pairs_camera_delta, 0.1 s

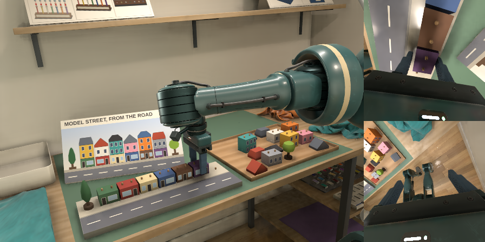R 734 -204 1023, -5 95 31, 100 3 6, 110. L 54 149 989, 7 94 32, -43 -26 86, 55. Base. Camera 1290, -7 -94 -32

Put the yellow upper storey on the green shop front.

R: position x=+0 y=+0 z=+0 | L: position x=-1 y=-19 z=-6 grip=+1
